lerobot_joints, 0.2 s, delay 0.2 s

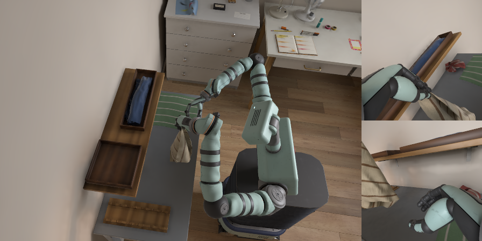R joints 72 110 -45 133 121 -19 57, 502 -176 954, -1 82 -57, 99 7 8, 30, tips 13 18 105, 17 61 105, 3 60 105. L joints 133 53 -49 89 122 -111 87, 548 26 1166, 11 -19 -98, -92 36 -17, 0, tips 13 -36 105, 20 -40 105, 3 -38 105. Torso joints 85. Base. Camera 522 623 2111, 3 -55 -83, -99 -11 4
{"right_j1.pos": 72.0, "right_j2.pos": 109.8, "right_j3.pos": -45.1, "right_j4.pos": 132.5, "right_j5.pos": 121.2, "right_j6.pos": -18.8, "right_j7.pos": 57.1, "right_grip.pos": 37, "right_thumb_x.pos": 12.8, "right_thumb_y.pos": 17.9, "right_thumb_z.pos": 104.5, "right_index_x.pos": 17.2, "right_index_y.pos": 60.5, "right_index_z.pos": 105.0, "right_middle_x.pos": 3.3, "right_middle_y.pos": 60.0, "right_middle_z.pos": 105.0, "left_j1.pos": 132.9, "left_j2.pos": 53.1, "left_j3.pos": -49.2, "left_j4.pos": 89.0, "left_j5.pos": 122.1, "left_j6.pos": -111.4, "left_j7.pos": 87.1, "left_grip.pos": 0, "left_thumb_x.pos": 13.5, "left_thumb_y.pos": -35.6, "left_thumb_z.pos": 105.1, "left_index_x.pos": 19.7, "left_index_y.pos": -40.2, "left_index_z.pos": 105.0, "left_middle_x.pos": 2.9, "left_middle_y.pos": -38.0, "left_middle_z.pos": 105.4, "t1.pos": 84.9, "forward.pos": 0.0, "left.pos": 0.0, "turn_left.pos": 0.0}

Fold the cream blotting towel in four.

{"right_j1.pos": 71.9, "right_j2.pos": 109.8, "right_j3.pos": -45.1, "right_j4.pos": 132.5, "right_j5.pos": 121.2, "right_j6.pos": -18.8, "right_j7.pos": 57.1, "right_grip.pos": 37, "right_thumb_x.pos": 12.7, "right_thumb_y.pos": 17.7, "right_thumb_z.pos": 104.7, "right_index_x.pos": 17.2, "right_index_y.pos": 60.6, "right_index_z.pos": 104.9, "right_middle_x.pos": 3.4, "right_middle_y.pos": 59.9, "right_middle_z.pos": 105.3, "left_j1.pos": 132.9, "left_j2.pos": 53.1, "left_j3.pos": -49.3, "left_j4.pos": 89.0, "left_j5.pos": 122.2, "left_j6.pos": -111.4, "left_j7.pos": 87.1, "left_grip.pos": 0, "left_thumb_x.pos": 15.0, "left_thumb_y.pos": -54.5, "left_thumb_z.pos": 96.8, "left_index_x.pos": 15.9, "left_index_y.pos": -28.4, "left_index_z.pos": 99.3, "left_middle_x.pos": 3.8, "left_middle_y.pos": -32.9, "left_middle_z.pos": 101.5, "t1.pos": 84.9, "forward.pos": 0.1, "left.pos": -0.1, "turn_left.pos": 0.0}
